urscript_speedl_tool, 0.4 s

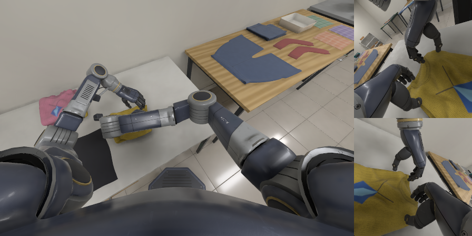R -189 553 279, 0 100 0, 29 0 96, 47, tips 15 16 124, 21 78 125, 4 78 125, -13 79 122, -28 81 109. L -236 556 387, 0 100 0, -98 0 19, 52, tips 15 -13 125, 21 -80 125, 4 -81 125, -13 -80 121, -28 -82 109. Base. Head 0 60. Camera 1415, 0 87 50, 100 0 0

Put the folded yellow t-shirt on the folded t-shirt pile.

speedl(in_tool([0.004, -0.002, 0.041, 0.00, 0.01, 0.01]), a=5) # right
rq_move(129) # right
set_thumb([0.000, 0.000, 0.000]) # right
set_index([0.000, 0.000, 0.000]) # right
set_middle([0.000, 0.000, 0.000]) # right
set_ring([0.000, 0.000, 0.000]) # right
set_little([0.000, 0.000, 0.000]) # right
speedl(in_tool([0.003, -0.002, 0.038, -0.01, 0.00, 0.02]), a=5) # left
rq_move(117) # left
set_thumb([0.000, 0.000, 0.000]) # left
set_index([0.000, 0.000, 0.000]) # left
set_middle([0.000, 0.000, 0.000]) # left
set_ring([0.000, 0.000, 0.000]) # left
set_little([0.000, 0.000, 0.000]) # left
set_base([0.000, 0.000, 0.000])
set_head([0.00, 0.00])
